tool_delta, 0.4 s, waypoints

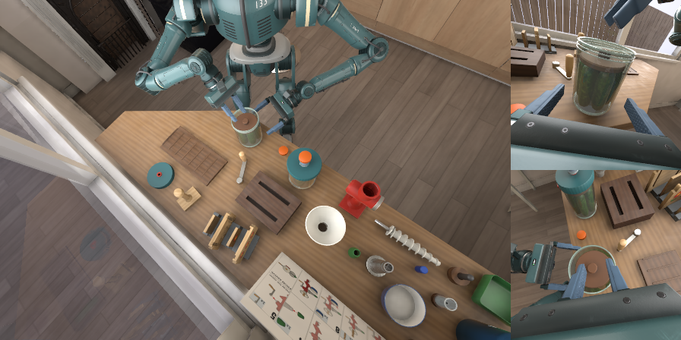R -160 702 478, 41 82 -40, -68 -1 -73, 36. L -86 819 514, -85 22 -49, -50 1 87, 110. Base. Camera 885, -13 93 34, 99 14 0

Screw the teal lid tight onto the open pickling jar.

R453599492517487448501 L500500500500500500500 B500500500
